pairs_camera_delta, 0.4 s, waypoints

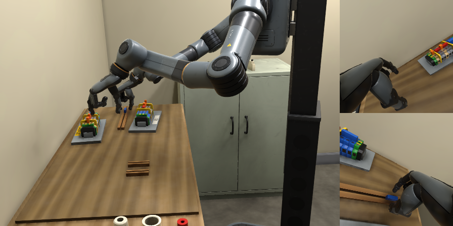R -208 -30 1644, 5 94 33, -93 -8 36, 17, tips 17 22 123, 25 68 125, 6 44 75, -13 40 67. L -220 -8 1194, 4 94 33, 99 -8 13, 46, tips 16 -3 123, 27 -89 125, 6 -44 74, -13 -40 66. Base. Camera 546, -5 -94 -33

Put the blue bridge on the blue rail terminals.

R: position x=+1 y=+6 z=+2 rotation rx=+0.0 ry=-0.4 rz=-0.5 grip=-11 thumb thumb_x=+0 thumb_y=+6 thumb_z=+0 index index_x=-1 index_y=-11 index_z=-1 middle middle_x=+0 middle_y=+0 middle_z=+0 ring ring_x=+0 ring_y=+0 ring_z=+0 | L: position x=+0 y=-1 z=+0 rotation rx=+0.4 ry=-0.1 rz=+0.1 grip=+1 thumb thumb_x=+0 thumb_y=+0 thumb_z=+0 index index_x=+0 index_y=+0 index_z=+0 middle middle_x=+0 middle_y=+0 middle_z=+0 ring ring_x=+0 ring_y=+0 ring_z=+0 | base forward=+0 left=+0 turn_left=+0.0
